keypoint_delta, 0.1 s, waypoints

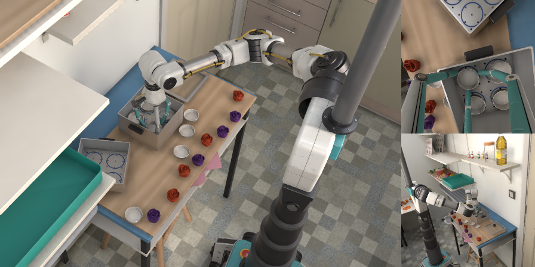R -41 1567 1211, 2 100 -8, -25 9 97, 58, tips 0 -36 199, 31 18 199, -31 18 199. Base. Camera 1640, 6 79 60, 100 -8 0

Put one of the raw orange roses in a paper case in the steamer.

R504451490498501503498500494t500500500i500500500m500500500 B500500500
